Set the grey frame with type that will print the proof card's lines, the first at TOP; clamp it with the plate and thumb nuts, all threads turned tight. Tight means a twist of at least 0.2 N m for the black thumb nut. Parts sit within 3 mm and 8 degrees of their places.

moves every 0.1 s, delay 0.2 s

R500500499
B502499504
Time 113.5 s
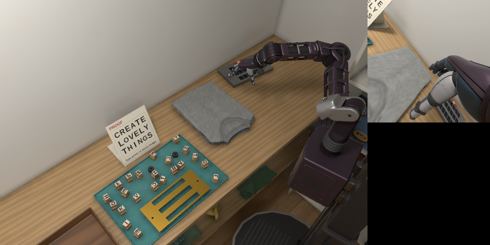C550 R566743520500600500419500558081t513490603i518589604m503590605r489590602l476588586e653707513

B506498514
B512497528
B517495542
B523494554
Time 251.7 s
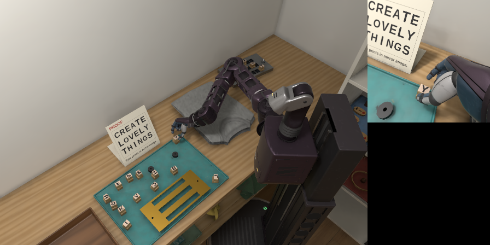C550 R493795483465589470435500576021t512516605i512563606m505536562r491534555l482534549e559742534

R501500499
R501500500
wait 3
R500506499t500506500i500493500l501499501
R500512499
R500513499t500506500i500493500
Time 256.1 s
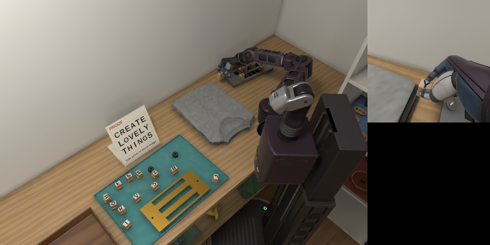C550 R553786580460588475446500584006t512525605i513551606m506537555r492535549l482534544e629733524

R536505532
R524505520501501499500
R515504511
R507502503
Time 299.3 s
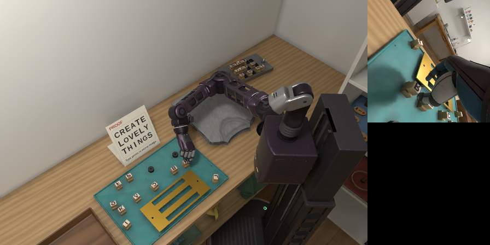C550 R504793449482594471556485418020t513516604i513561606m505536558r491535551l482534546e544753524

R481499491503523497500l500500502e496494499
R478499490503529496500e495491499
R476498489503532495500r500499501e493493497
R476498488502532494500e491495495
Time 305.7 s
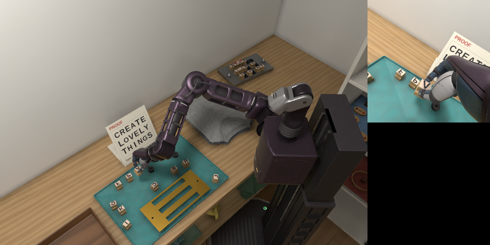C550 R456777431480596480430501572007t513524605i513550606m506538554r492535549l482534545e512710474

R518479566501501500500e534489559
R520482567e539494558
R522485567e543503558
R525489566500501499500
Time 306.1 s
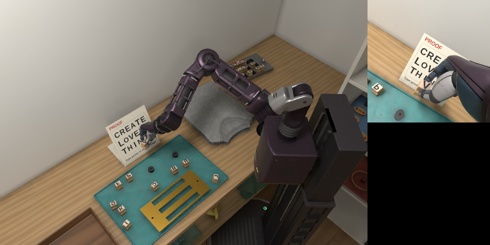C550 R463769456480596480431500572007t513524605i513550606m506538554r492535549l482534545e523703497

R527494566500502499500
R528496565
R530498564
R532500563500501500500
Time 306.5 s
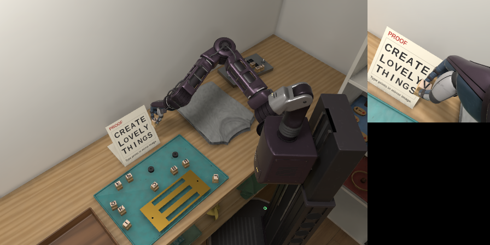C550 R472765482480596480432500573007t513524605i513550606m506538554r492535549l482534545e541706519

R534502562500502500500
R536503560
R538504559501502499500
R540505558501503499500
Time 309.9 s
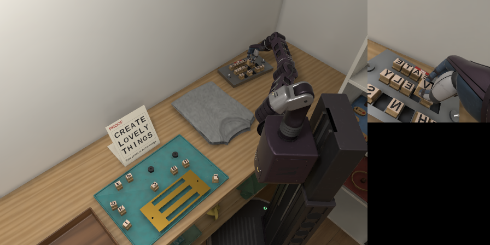C550 R594789609477596485448500585007t513524605i513551606m506538554r492535548l482535544e616748530

hold
hold
hold
R498502499
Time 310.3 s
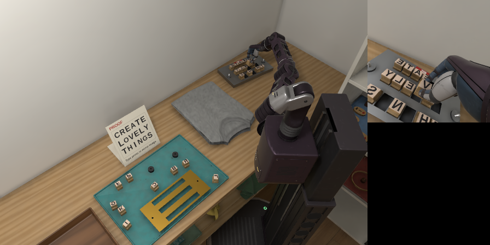C550 R593789609477596485448500585007t513524605i513551606m506538554r492535548l482535544e617748530

R499506499501501500500
R499512499
R499515499
R499515498
R499513498501500499500
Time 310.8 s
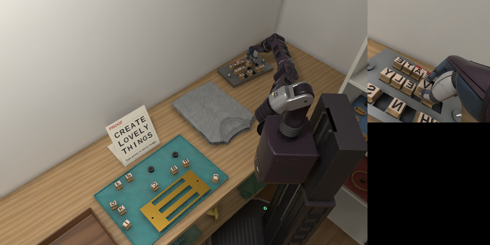C550 R593790609477596486449500586007t513524605i513551606m506538554r492535548l482535544e617750530

R499510498
R499507498
R499504498
R499503499
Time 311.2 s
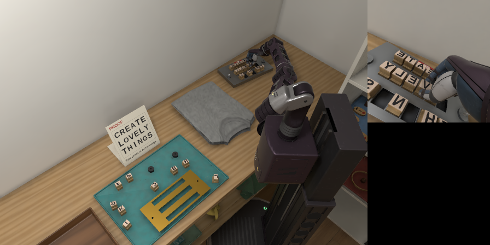C550 R593797609477597487449499586007t513524605i513551606m506538554r492535548l482535544e616752529

hold
hold
R499500498
hold
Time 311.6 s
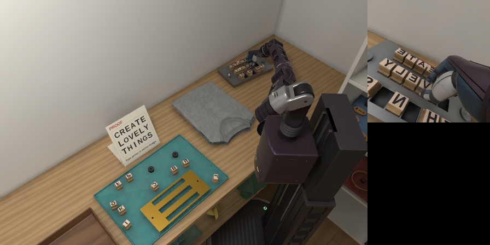C550 R593798609477597487449499586007t513524605i513550606m506538554r492535548l482535544e615753530

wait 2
R499499498t501504499i501496499
R499498498t500499500i500499500
R499495498t500498500i500502500
R499490498t500496500i499504500
R498483498t500490500i499513499m500500502r500500501l500500501
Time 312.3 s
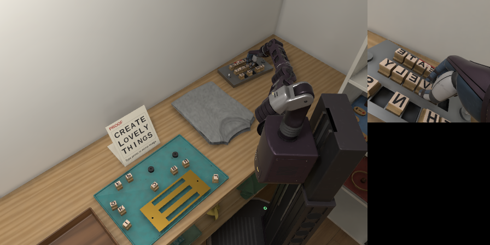C550 R593798609477597487449500586008t513524605i513551606m506538554r492535548l482535544e615753529

R498479498i500512499m500499503l500499503
R494478497t500496500i500508499r500499505
R488480494499500501500i500502500m500500505r500500504l501498504
R477483489499499501500m500500505r500500503
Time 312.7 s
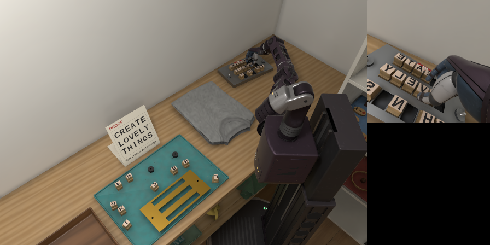C550 R593793609477597487449499586021t513516605i512561606m506537556r492535549l482535545e617751529

R466484483499498501500r500500502l501499502
R456483472499497502500l500500502
R449480462499496502500r500500502
R447478455498495503500r500500501
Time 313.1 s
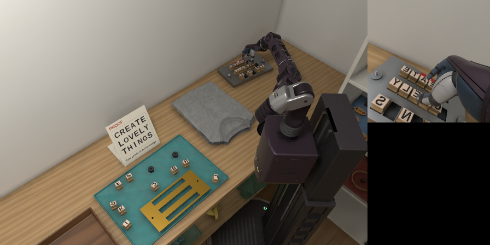C550 R586786606477596486448500585022t513515605i512563605m506537562r492535553l482533549e621750528

R446477453498495503500
R446477453498496503500r500499501
R449478456498496502500
R466485470
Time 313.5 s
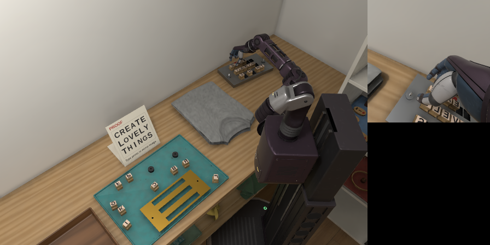C550 R566778591475595483443499582022t513515605i512563605m506537562r492535554l482533550e626750524

R484493486
hold
hold
hold
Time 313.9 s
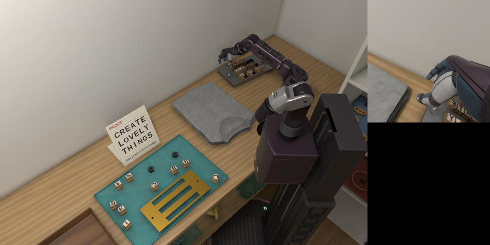C550 R552772579474595481441500580022t513515605i512563605m506537562r492534555l482533550e626748525

hold
hold
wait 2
R480491483500498501500
R460482465499497502500
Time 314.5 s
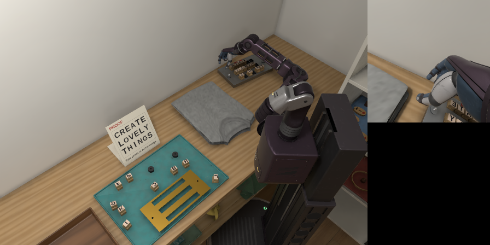C550 R552772579474595481440500580022t513515605i512563605m506537562r492534555l482533550e626748525

R446477453499496502500
R446478453498496501500
R447478453498496502500e470491516
R447479453498496502500
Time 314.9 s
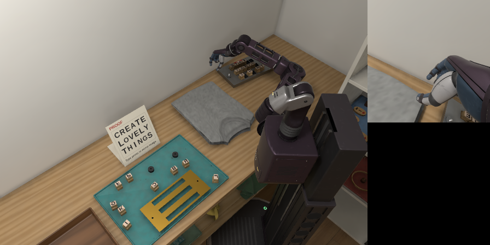C550 R537766567473594479437499578022t513515605i512563605m506537562r492534555l482533550e623745527

R447480453499496502500
R447482452498496502500
R447483452498496502500
R447484452498496502500
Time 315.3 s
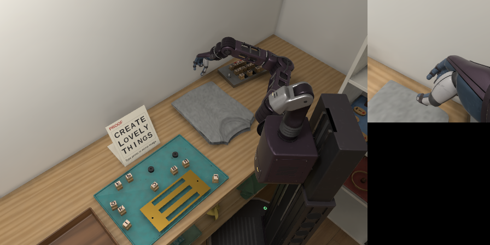C550 R517758549472593475433499575022t513515605i512563605m506537562r492534555l482533550e611741533

R447486450499496501500
R447488449499497502500
R449490448499497502500
R450491446498497502500
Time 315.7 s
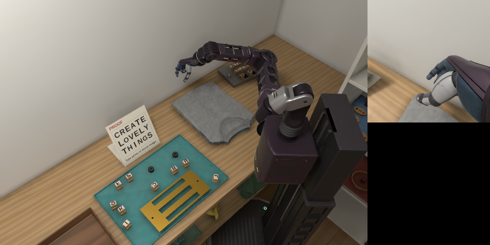C550 R496752531472592472430500571022t513515605i512563605m506537562r492534555l482533550e592735538

R453494444498497501500e443485490
R456496441499497501500e444485486
R460498439499497502500e447486482
R464500436e448488478
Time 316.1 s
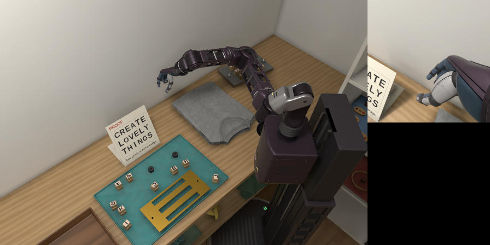C550 R477750510471590469427501568022t513515605i512563605m506537562r492534555l482533550e569729537

R468501434499498502500e451484474
R471502431499498501500e453477469
R474505431499498501500e456474464
R477508432500498501500e458479461
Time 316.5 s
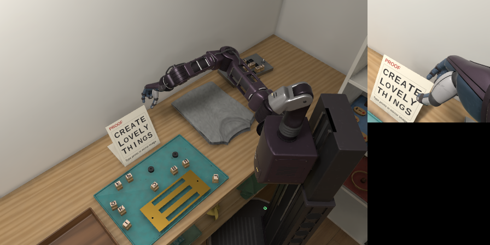C550 R462750485471590467425500566022t513515605i512563605m506537562r492534555l482533550e548724528

R480513432e460486458
R483517432499499501500e462489454
R485522432499499501500e464495451
R487523433e467503451
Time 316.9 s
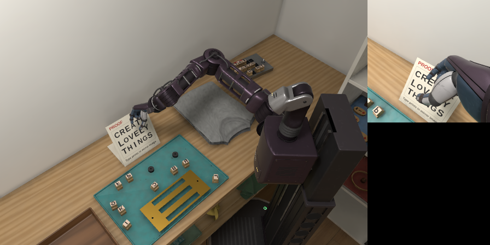C550 R453754459471589465423500564022t513515605i512563605m506537562r492534555l482533550e530715513

R490527433500499501500e468511447
R491528432e472515445
R494530433499499501500e477517445
R496530434499499501500e481520443
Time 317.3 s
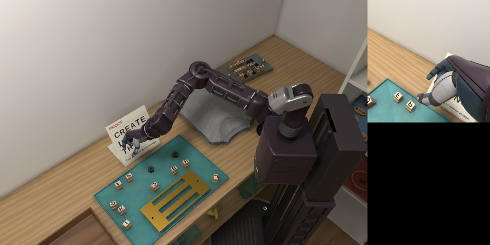C550 R447764433471589464423500563022t513515605i512563605m506537562r492534555l482533550e516715493

R499531434e486521441
R500532434500499501500e491525440
R502535436e496532441
R503538439
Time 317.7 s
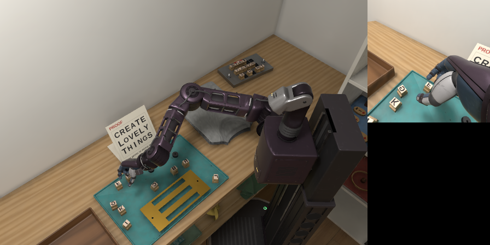C550 R445776408471588463422500563022t513515605i512563605m506537562r492534555l482533550e508723471

R505537449
R505531461e509548464
R504522475e509541479
R502515487e507527487
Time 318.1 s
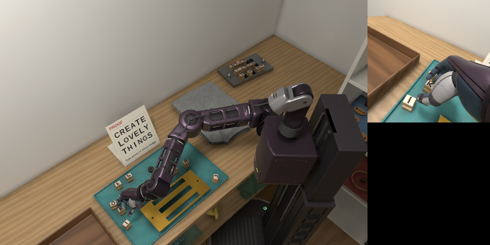C550 R446790386471588463422500562022t513515605i512563605m506537562r492534555l482533550e508735448

R501507494
hold
hold
hold
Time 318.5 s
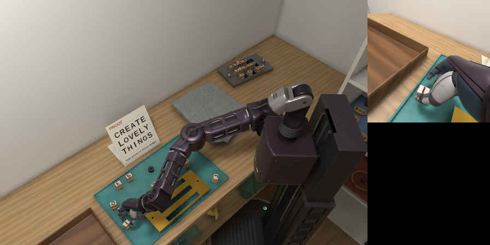C550 R447795380471588463422500562022t513515605i512563605m506537562r492534555l482533550e510746441

hold
hold
hold
R502500501
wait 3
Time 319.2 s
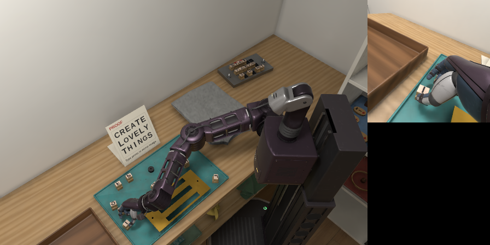C550 R447795381471588463422500562022t513515605i512563605m506537562r492534555l482533550e510746441

R501505499t500505500i500494500
R501511498
R501513498t500505500i500494500
R501510499t500505500i501494500
Rt500505500i501494500
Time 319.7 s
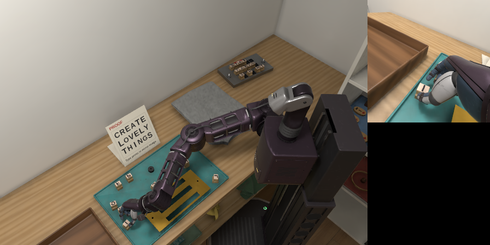C550 R447798381471588463422500562017t513519605i512559606m506537562r492534555l482533550e511748441

Rt500505500i501494500
Rt499505500i500494500
Rt500501499i500498499
Rt500506498i500494498r500500499l500500499
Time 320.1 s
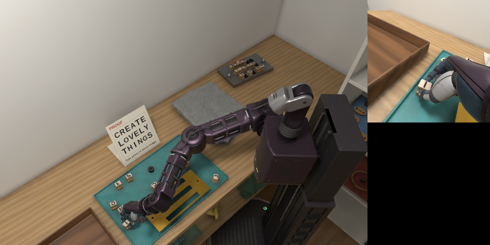C550 R447800380471588463422500562008t513524605i513553606m506537562r492534555l482533550e511749440

Rt501508497i501492497m500500497r500500497l501500498
R501495499
R501490499l501500498
R501483500m500500497r500500498l500500498
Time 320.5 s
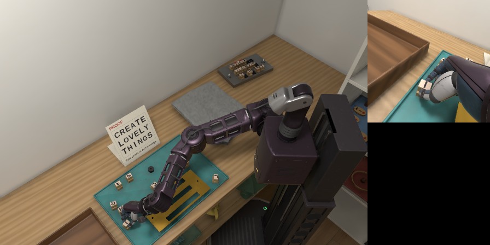C550 R447800380471588463422500562007t513525604i513552605m506537561r492534554l482533549e511749440

R501478500r500500498l500500498
R501474500
R501475499m500500497r500500498l500500498
R501484499
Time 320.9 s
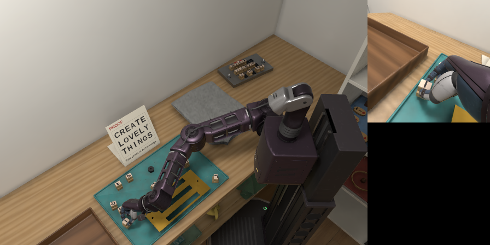C550 R447795380471588463422500562007t513525604i513551605m506537558r492534552l482533547e510747441

R501493500
hold
Rr500501499l500501499
hold
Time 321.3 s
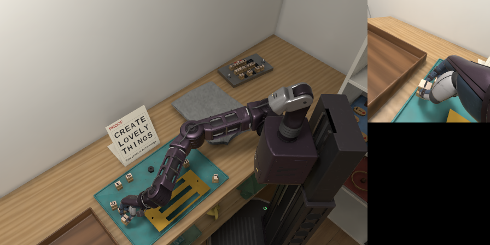C550 R447788380471588463422500562007t513525604i513551605m506537555r492534550l482533545e510743442

R501496502
R500491507e497491508
R499485516r499501499l500501500
R498482528
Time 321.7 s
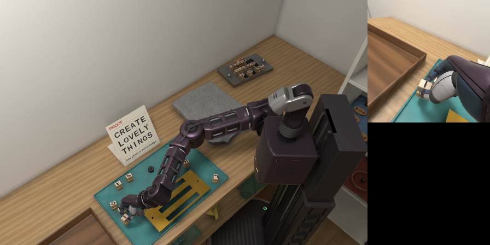C550 R447788381471588463422500562007t513525604i513551605m506537555r492535549l482534544e509743443

R498479541e493480544
R498474554
R500471562
R502469565e508440557
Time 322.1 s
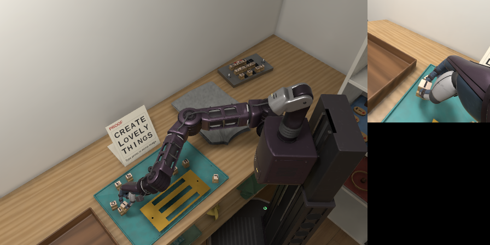C550 R446781393470588463422499562007t513525604i513551605m506537555r491535548l482535544e507738453

R503470566e515429551
R505469568500502499500e521442553
R509472567e523473557
R510472567e527483558
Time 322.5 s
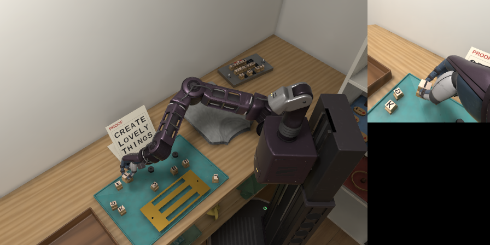C550 R447769418470588463422499562007t513525604i513551605m506537555r491535548l482535544e509719475

R512473566e531487556
R514475565500501500500e534491553
R517477565e538495552
R519480565500501499500e541500549
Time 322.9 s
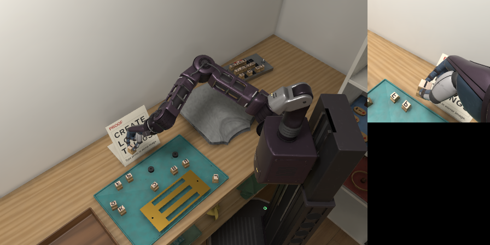C550 R451759444470588463422500563007t513525604i513551605m506537555r491535548l482535544e520711497

R522483566501501499500e545504547
R524486566501502499500e547509544
R527490564500502500500e549513540
R529494563500502500500e551520537
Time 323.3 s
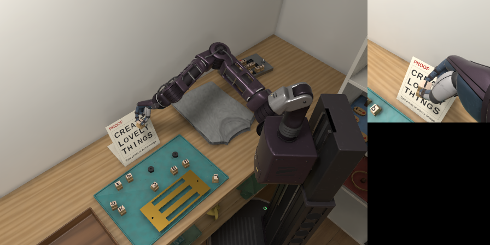C550 R459752470470588464423500564007t513525604i513551605m506537555r491535548l482535544e536710516

R532497563500502500500e552527533
R535499562e554529528
R537500560500502499500
R540502558501503500500
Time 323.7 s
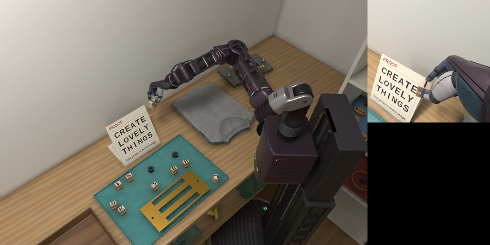C550 R470749494468588464425500566007t513525604i513551605m506537555r491535548l482535544e556717531

R542503555501503500500
R545506554500503500500
R547507553500503499500
R549509551500503499500
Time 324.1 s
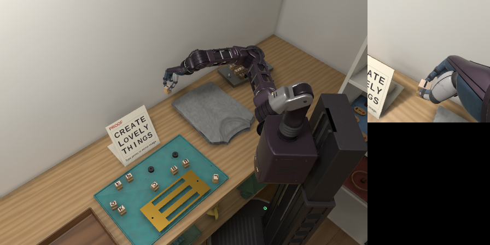C550 R486750517467588466427499569007t513525604i513551605m506537555r491535548l482535544e577730538

R549511548500503499500e549528493
R550513548500503500500e552520489
R551514547500503500500e550509487
R551514547501504500500e547505485
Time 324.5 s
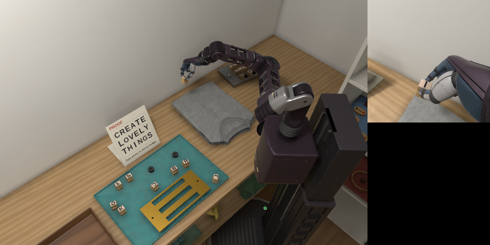C550 R505754537466588467430500572007t513525604i513551605m506537555r491535548l482535544e596743537

R552516546501504499500e540509484
R551517545501504499500e532513484
R551519545500504499500t500507499i502492498
R551520545500504500500
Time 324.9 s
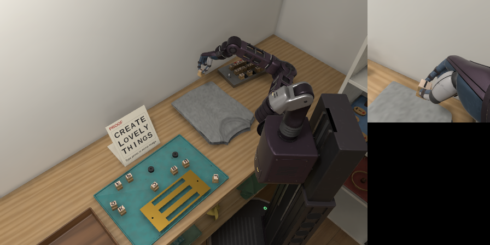C550 R526760555464588469434500575007t513525604i513551605m506537555r491535548l482535544e615747531

R551519544500504500500
R552520543500504500500e512510490
R553521541501504499500e509506493
R554521539501504499500e507503495
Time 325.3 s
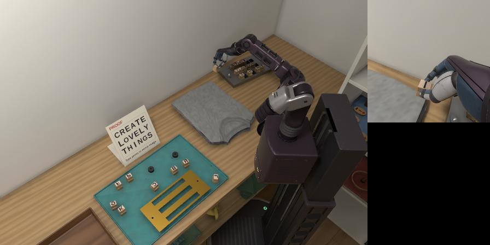C550 R546768573463588470438500578007t512525605i514551606m506537555r491535548l482535544e624751525

R556521536501504499500e506499496
R559521533500504500500e505495498
R561521529500505500500
R562522526501505499500e499496502
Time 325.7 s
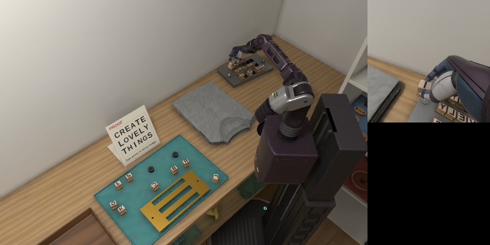C550 R565775586461588472441500581007t512525605i514551606m506537555r491535548l482535544e627753523

R556522521501504499500e495493505
R546520516501503499500
R534516511t502508498i500492497
R522510506500501499500
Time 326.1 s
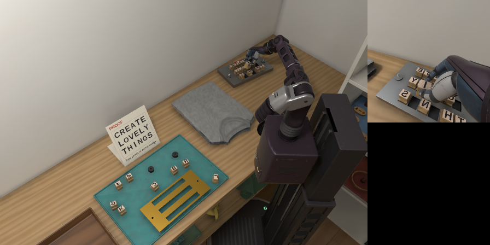C550 R589783597459588474446500584007t512525605i514551606m506537555r491535548l482535544e627751523

R511506502500501499500
R504502500
hold
hold
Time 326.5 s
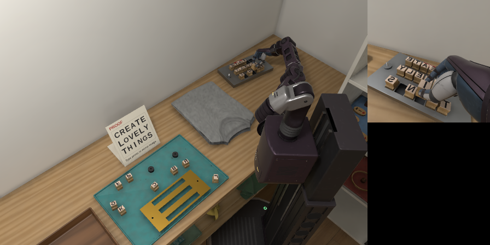C550 R599789600459588475448500585007t513525605i513551605m506537555r491535548l482535544e624750526

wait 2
R498499498
R497499497
R497499497
R497499497
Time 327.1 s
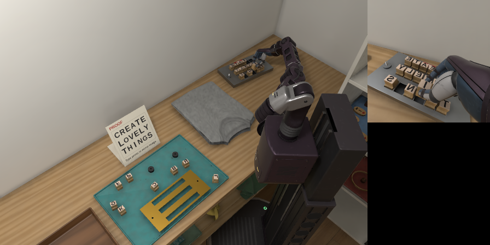C550 R600789600460588475448500585007t513525605i513551605m506537555r491535548l482535544e623750526

hold
hold
hold
R500502499501499500500
R500506499
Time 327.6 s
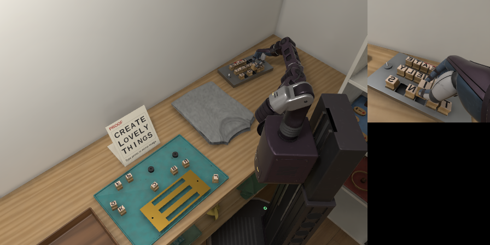C550 R599789600460588475448500585007t513525605i513551605m506537555r491535548l482535544e624750525

R499512499
R499516498501499499500
R499515498
R499513498
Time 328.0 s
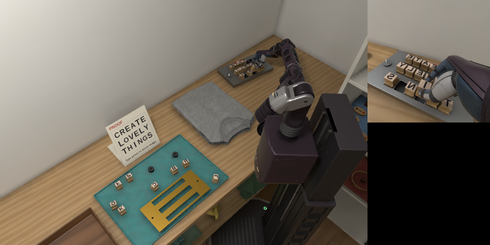C550 R599792600460588476447499585007t513525605i513551605m506537555r491535548l482535544e623751526

R499509499
R499507499
R499505498
R499503498
